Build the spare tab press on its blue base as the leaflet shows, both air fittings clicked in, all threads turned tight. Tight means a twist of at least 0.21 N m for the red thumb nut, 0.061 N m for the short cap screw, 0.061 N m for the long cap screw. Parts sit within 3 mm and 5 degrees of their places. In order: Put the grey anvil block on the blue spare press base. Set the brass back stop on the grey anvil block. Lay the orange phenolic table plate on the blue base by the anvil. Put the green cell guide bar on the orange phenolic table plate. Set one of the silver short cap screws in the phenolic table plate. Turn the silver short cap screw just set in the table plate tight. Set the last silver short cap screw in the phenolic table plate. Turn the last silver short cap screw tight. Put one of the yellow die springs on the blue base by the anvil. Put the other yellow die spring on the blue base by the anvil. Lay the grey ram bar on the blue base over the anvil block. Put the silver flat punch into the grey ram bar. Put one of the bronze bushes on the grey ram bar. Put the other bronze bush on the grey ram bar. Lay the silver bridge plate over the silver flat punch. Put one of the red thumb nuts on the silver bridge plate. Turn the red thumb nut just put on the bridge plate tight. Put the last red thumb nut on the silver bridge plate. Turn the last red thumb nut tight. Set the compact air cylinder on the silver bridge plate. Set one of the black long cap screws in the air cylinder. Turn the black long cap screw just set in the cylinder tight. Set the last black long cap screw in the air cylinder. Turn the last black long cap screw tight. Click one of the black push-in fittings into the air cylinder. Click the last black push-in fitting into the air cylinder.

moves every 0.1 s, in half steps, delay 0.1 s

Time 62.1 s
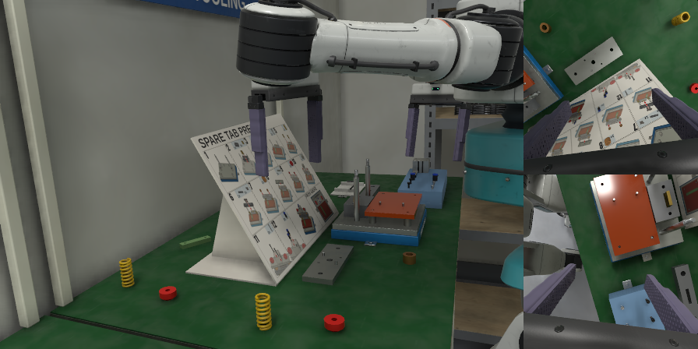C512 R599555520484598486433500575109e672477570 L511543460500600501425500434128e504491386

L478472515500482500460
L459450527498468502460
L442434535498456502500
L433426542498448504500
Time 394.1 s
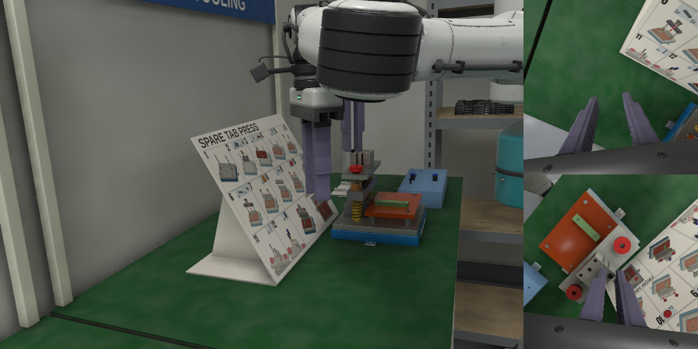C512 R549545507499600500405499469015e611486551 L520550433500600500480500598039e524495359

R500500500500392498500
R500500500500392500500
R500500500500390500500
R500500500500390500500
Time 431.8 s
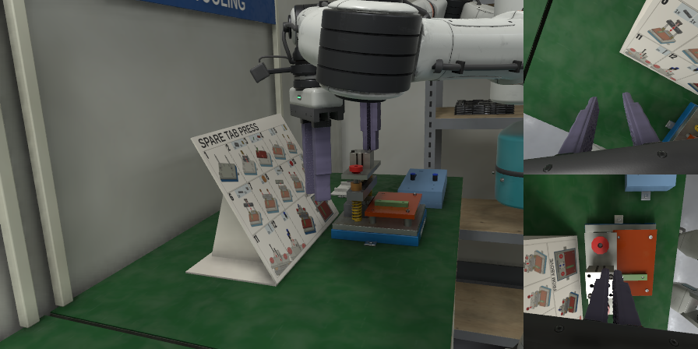C512 R561546511500600500584500445007e622467553 L520550433500600500480500598039e524495358

R498500500500500500510
R498500500500500500508
hold
R500500500
R500502498500484500500
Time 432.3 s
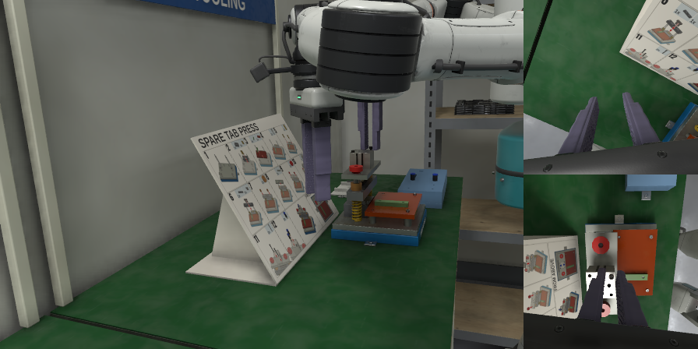C512 R560546511500600500584500445014e622467553 L520550433500600500480500598039e524495359

R500502498498442500500
R500502498498406500500
R500502500500394500500
R500502498500394500500
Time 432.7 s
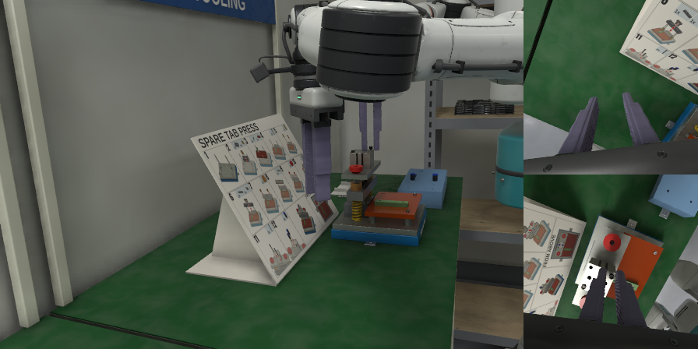C512 R560546511500600500600500492014e621470554 L520550433500600500480500598039e524495359

R500502498500392500500
R500500500500392500500
R500500500500392500500
R500500500500392498500
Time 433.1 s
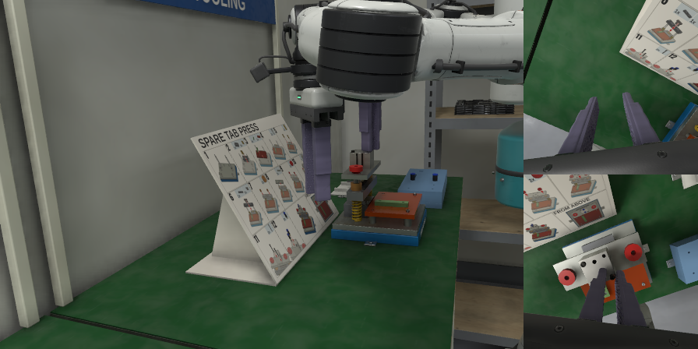C512 R560546511500600500575500567015e620475555 L520550433500600500480500598039e524495359

R500500500500392500500e498510502
R500502500500392500500
R500500500500394500500
R500500500500394498500
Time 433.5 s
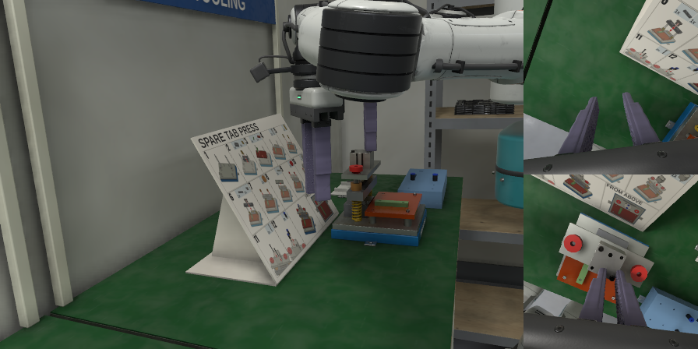C512 R560546511501600501502499600014e620477556 L520550433500600500480500598039e524495359

R500500500500392500500
R500500500500392500500
R500500500500392500500
R500500500500392500500e500508502
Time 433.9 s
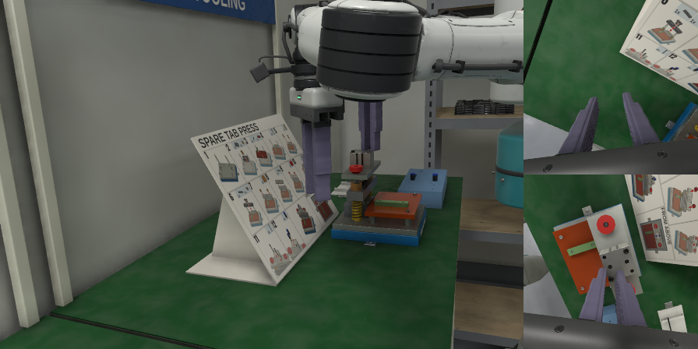C512 R560546511500600501429499570015e619481557 L520550433500600500480500598039e524495359

R500500500500392498500
R500500500500392498500
R500500500498394500500
R500500500500394500500
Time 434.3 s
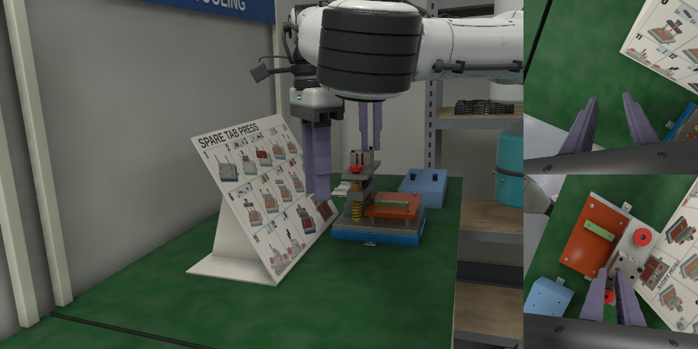C512 R560546511500600501400500496015e619483557 L520550433500600500480500598039e524495359

R500500500500392500500
R500500498500392500500e500502500
R500500500500392500500
R500500500500392500500
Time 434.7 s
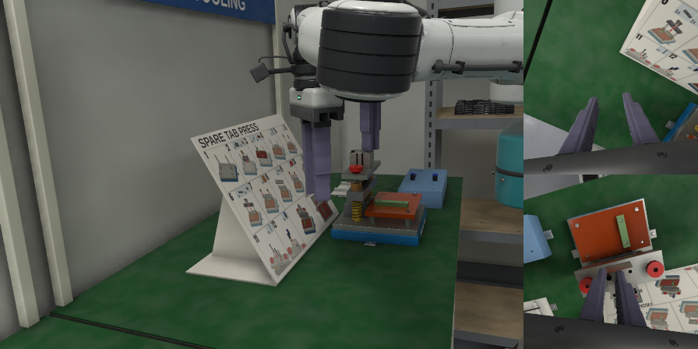C512 R560546511499600500434500425015e619485557 L520550433500600500480500598039e524495359

R500500500500392500500
R500500502500392500500
R500500500500394500500
R500500500500410500500
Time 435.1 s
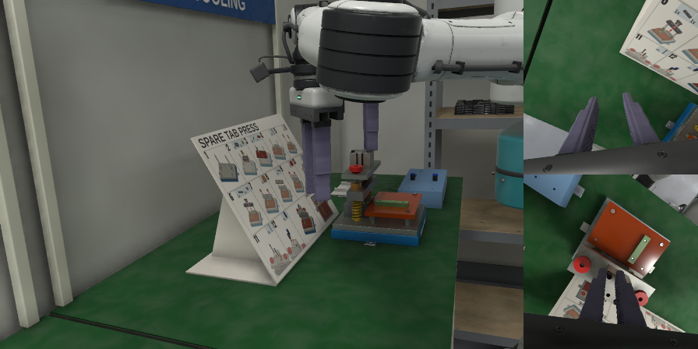C512 R560546511500600499510499400015e619488558 L520550433500600500480500598039e524495359

R500500500500450500500
hold
hold
R500500500502500500485
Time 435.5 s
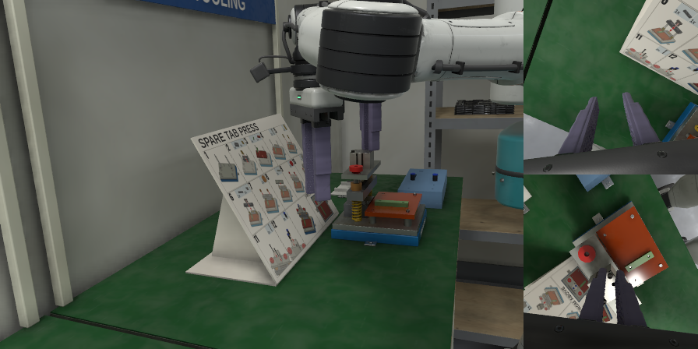C512 R560546511500600499541499409015e619489558 L520550433500600500480500598039e524495359

hold
hold
hold
R502500498500504500500
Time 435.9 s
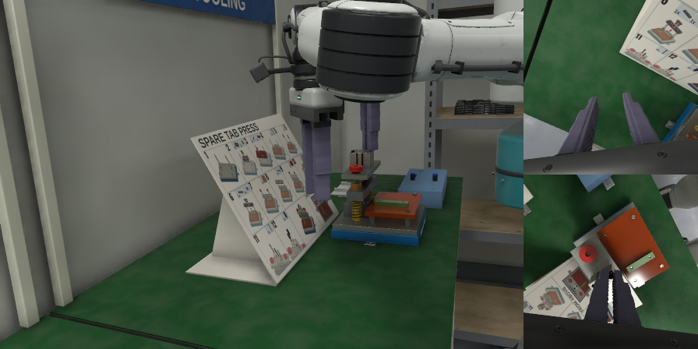C512 R560546511500600500541500409007e619489557 L520550433500600500480500598039e524495359

R502500498498538500500
R502500498498580500500
R502500498500602498500e500486498
R502500496500608498500
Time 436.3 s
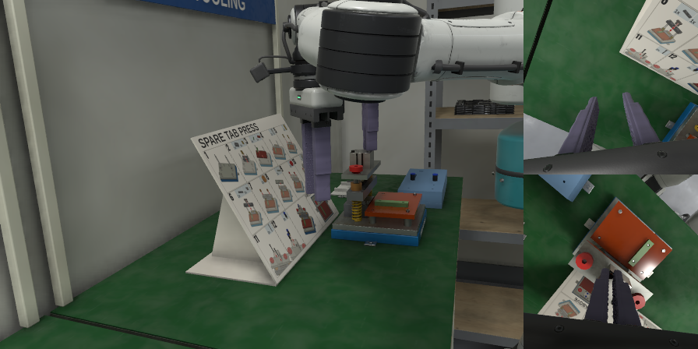C512 R560546511499600500503500400007e619488558 L520550433500600500480500598039e524495359

R502500496498610498500
R502500496498608500500
R501500494498608500500
R501500494498610500500
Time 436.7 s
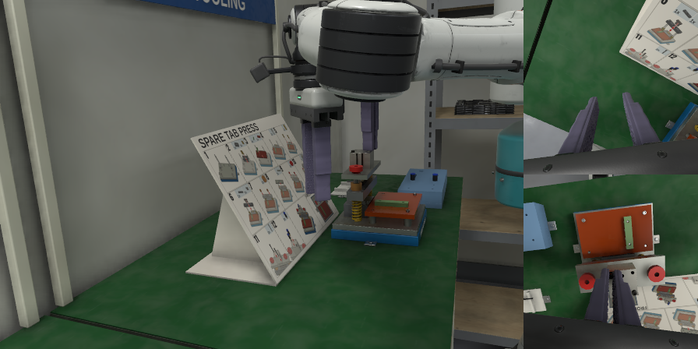C512 R560546512500600500429500430007e619486557 L520550433500600500480500598039e524495359

R501500494498610498500e504484500
R501498492498608500500
R499498492498608500500
R499498492498608500500
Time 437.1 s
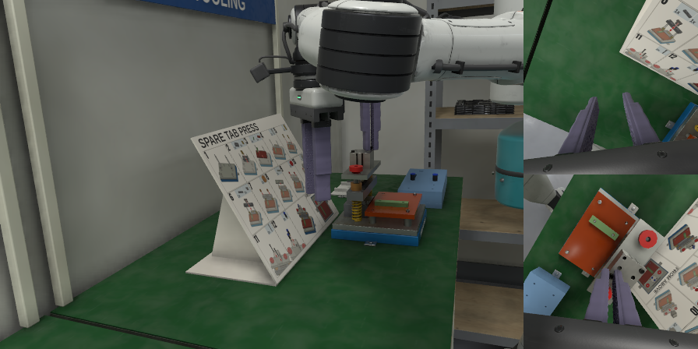C512 R561546512500600501400500504007e620483557 L520550433500600500480500598039e524495359

R497498492498610500500
R497498492498610500500
R497498492498608502500
R495498495498608502500
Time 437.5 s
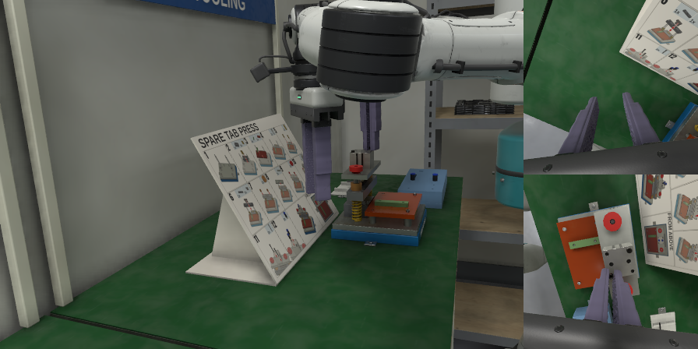C512 R561546512501600500435501576007e620481557 L520550433500600500480500598039e524495359

R495498495498610502500e504480498
R495498495498610502500
R496498497500610502500
R496498497500610502500
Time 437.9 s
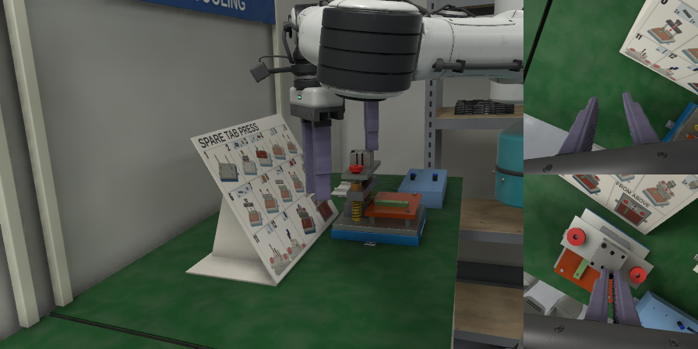C512 R561546511500600499510500599007e621478557 L520550433500600500480500598039e524495359

R496498497500608502500
R496498498500608502500
R496496498500610502500e503478494
R496496500500610502500
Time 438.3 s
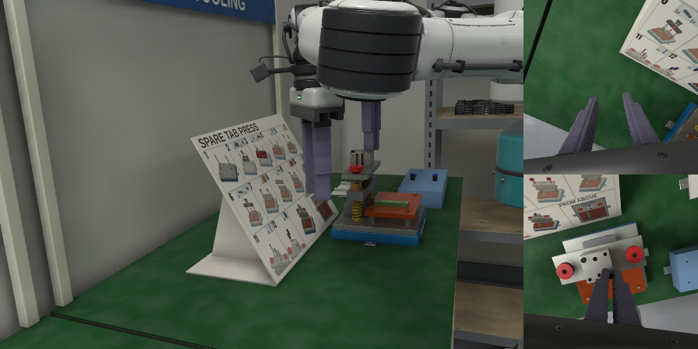C512 R561546511500600500579500561007e621475556 L520550433500600500480500598039e524495358

R496496500500608500500
R498496500500608500500
R498496502500608502500
R498496502502606500500e503472490
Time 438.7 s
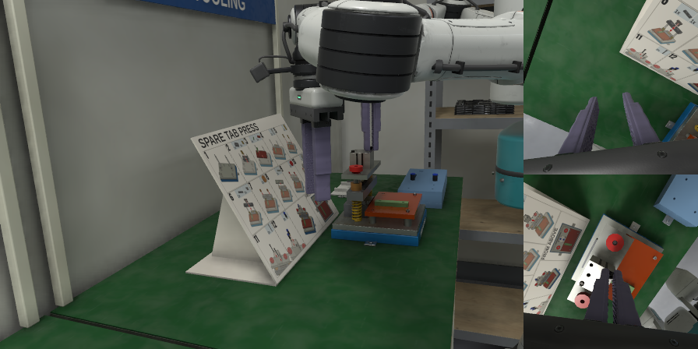C512 R560546511500600500599500483007e621471555 L520550433500600500480500598039e524495359

R500496502502572500500
R500496502502528500500
hold
R500496502500500500500
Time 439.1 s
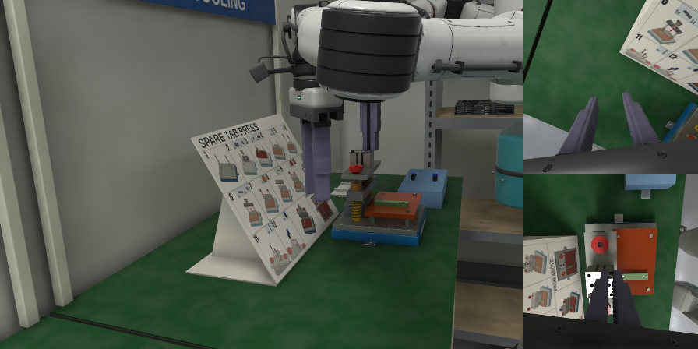C512 R560546511500600500583500444007e622467553 L520550433500600500480500598039e524495359

R500500500
hold
hold
hold
R500500500500500500510
R500500500500500500508
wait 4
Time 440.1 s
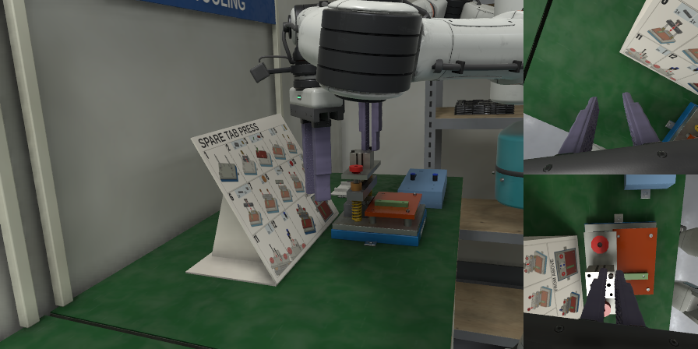C512 R560546511500600500583500444015e622467553 L520550433500600500480500598039e524495359

hold
R502498500500472500500
R502496500500428500500
R500498502500400500500
R500500502500392500500
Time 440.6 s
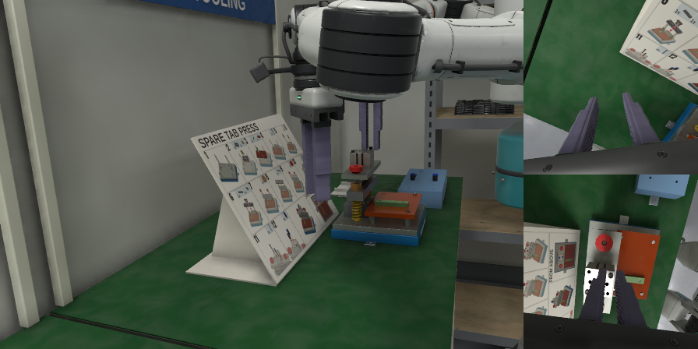C512 R560546511500600500594501467015e622469554 L520550433500600500480500598039e524495359

R500500500500392500500
R500500500500392500500
R500500500500392500500
R500500500502392500500
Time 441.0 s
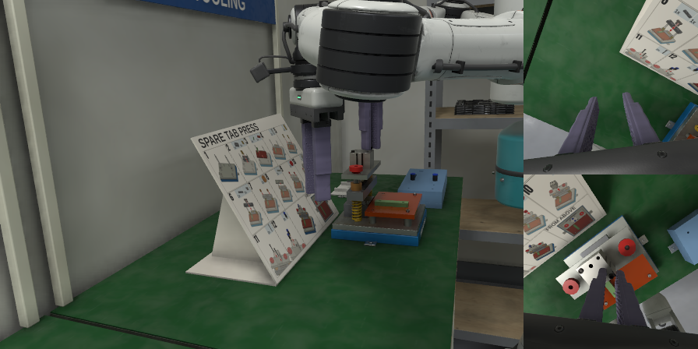C512 R561546511500600500589500546015e621474556 L520550433500600500480500598039e524495359

R500500500502392500500e496510500
R500500500500392500500
R500500500500392500500
R500500500500392498500
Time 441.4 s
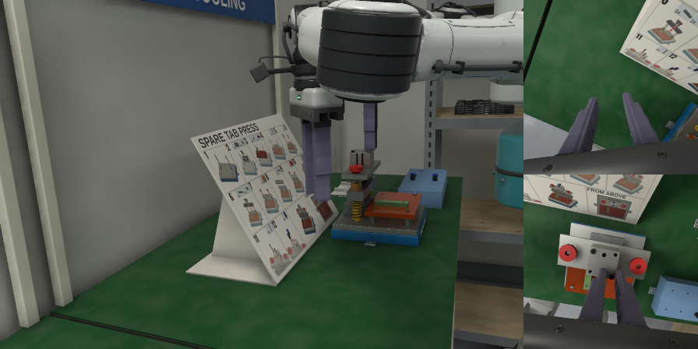C512 R560545511500600500527500596015e621477556 L520550432500600500480500598039e524495359

R500500500500392498500
R500500500500392500500
R500500500500392500500e500506502
R500500500500392500500
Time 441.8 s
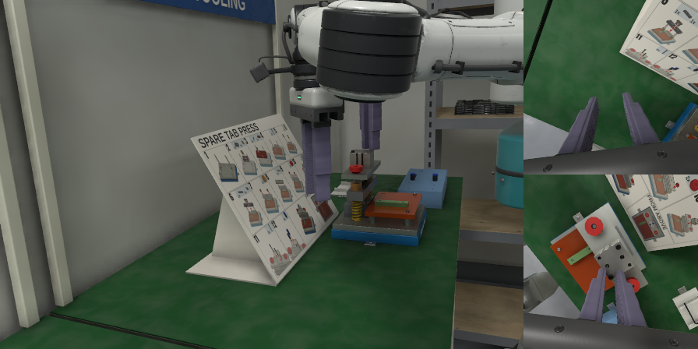C512 R560545511500600500448500586015e620480557 L520550433500600500480500598039e524495359

R500500500500392500500
R500500500500392500500
R500500500500392498500
R500500500500392498500
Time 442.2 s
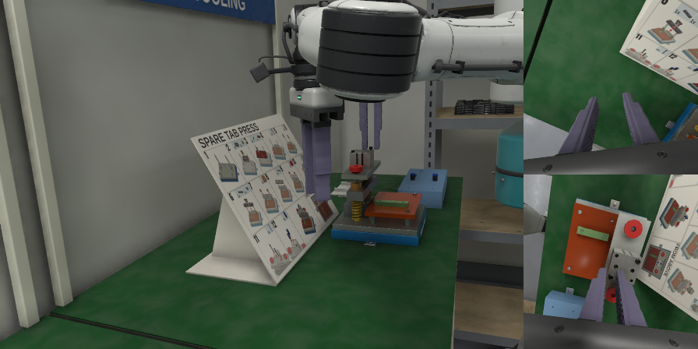C512 R560545511500600500402500521015e620483557 L520550433500600500480500598039e524495359

R500500500500392500500
R500500500500392500500
R500500500500392500500
R500500500500392500500e500500500
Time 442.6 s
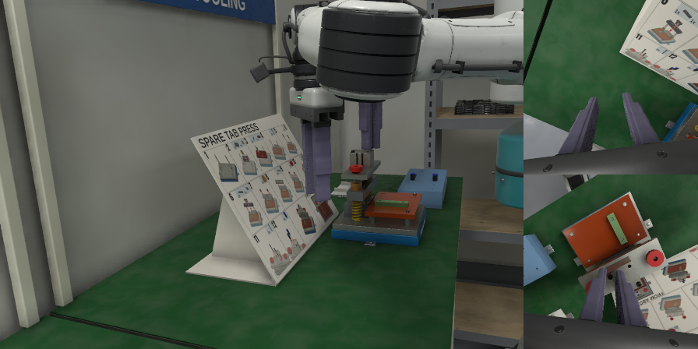C512 R561545511500600500418500443015e619486557 L520550433500600500480500598039e524495359

R500500500500392500500
R500498500500392500500
R500500500500392500500
R500500500500394500500
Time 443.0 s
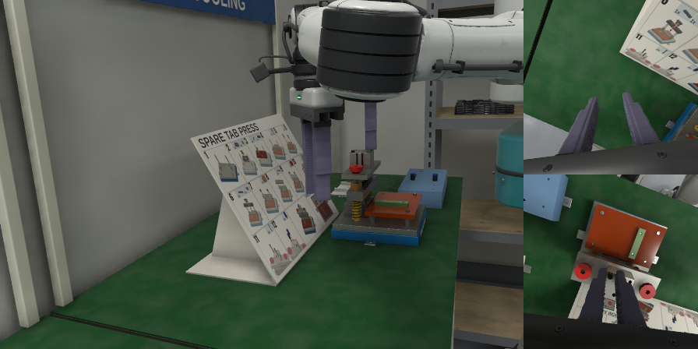C512 R561545511500600500486500401015e619487558 L520550433500600500480500598039e524495359

R500500500500420500500
R500500500502464500500
hold
R500500500500500500500
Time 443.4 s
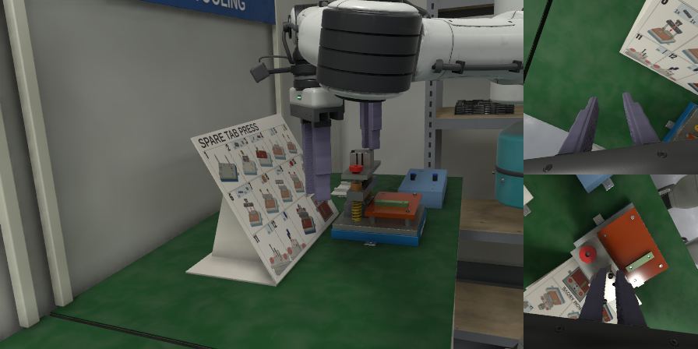C512 R560545511500600500541500409015e619488558 L520550433500600500480500598039e524495359

hold
R500500500500500500485
hold
hold
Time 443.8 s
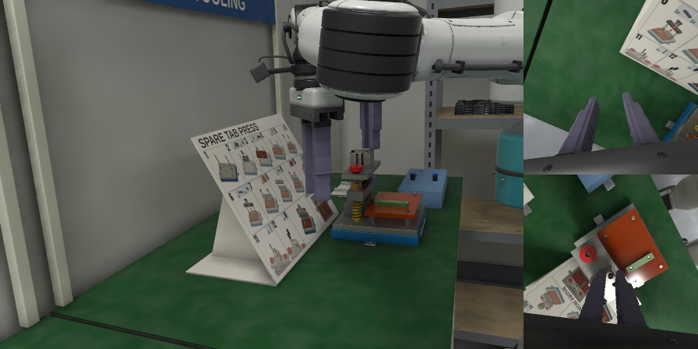C512 R561545511500600500542500409015e619488557 L520550433500600500480500598039e524495359

hold
hold
hold
hold
R500500498498528500500
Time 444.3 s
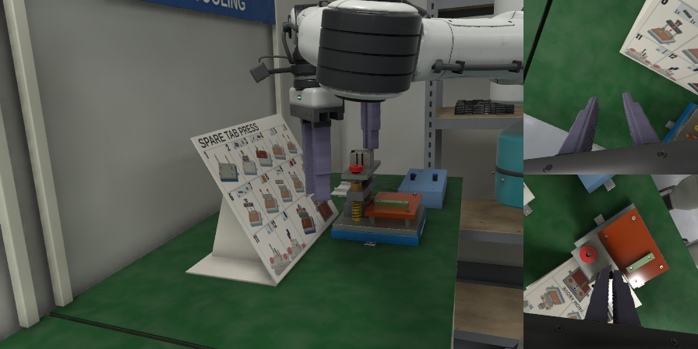C512 R560545511500600501541501409006e619488557 L520550433500600500480500598039e524495359

R500500498498572500500
R500500498500600500500
R500500498500608500500
R500500498500608500500e502488500
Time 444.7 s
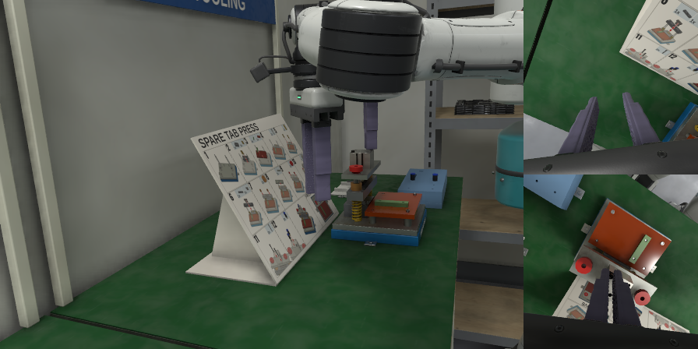C512 R560545511500600501487501401006e619488557 L520550433500600500480500598039e524495359

R500500498498608502500
R500500498500608502500
R500500498500608500500
R500500498498608500500e502484498
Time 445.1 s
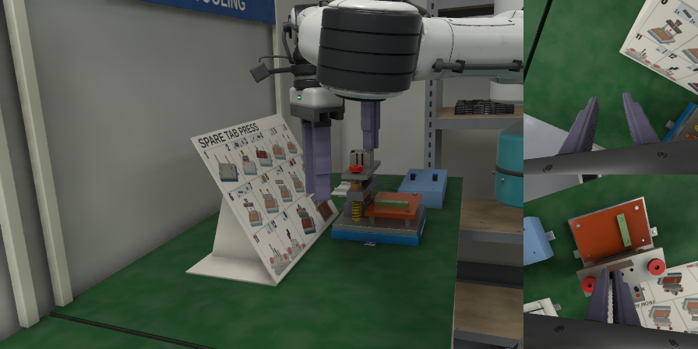C512 R560545511500600501418500442006e619485557 L520550433500600500480500598039e524495359

R500500498498608502500
R500500498500608502500
R500500498500608500500
R500500498498608500500
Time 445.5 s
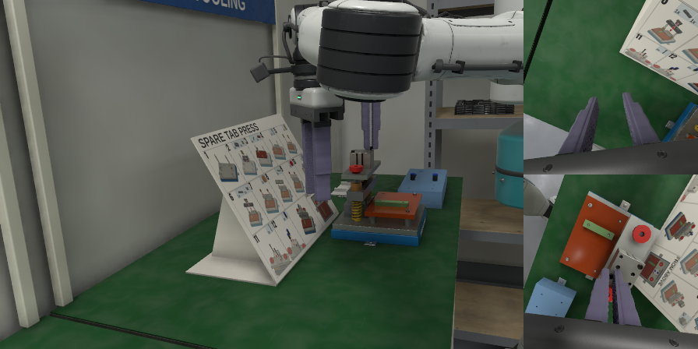C512 R561545512500600501402500520006e620482557 L520550433500600500480500598039e524495359

R500500498498606502500
R500500498500606502500
R500500498500608500500
R500500498500608500500e502482496
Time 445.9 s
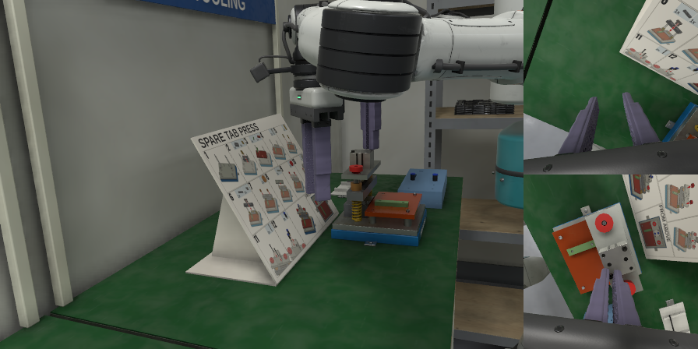C512 R561545511500600501447499585006e620481557 L520550433500600500480500598039e524495359

R500500498500608500500
R500500498500608500500
R500500498500608502500
R500500498500608502500
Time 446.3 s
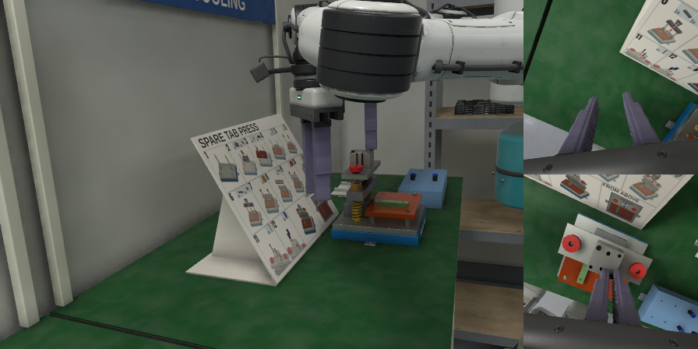C512 R561545511501600500526499597006e620477556 L520550433500600500480500598039e524495359

R500500498500608500500
R500500498498608500500e503480496
R500500498498608500500
R500500498500608500500
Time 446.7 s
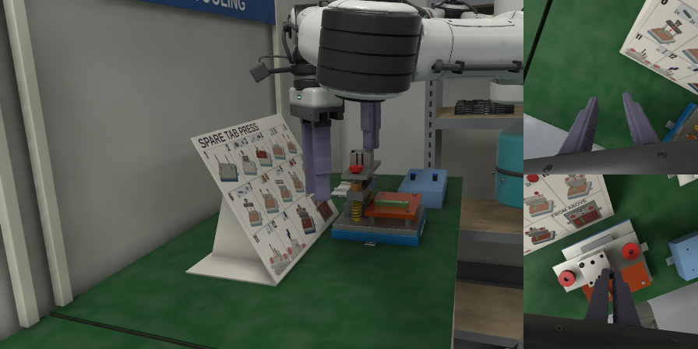C512 R561545511500600500588500547006e621474555 L520550433500600500480500598039e524495359

R500500498500608500500
R500502498500608500500
R500502498500606500500
R500502498500578500500
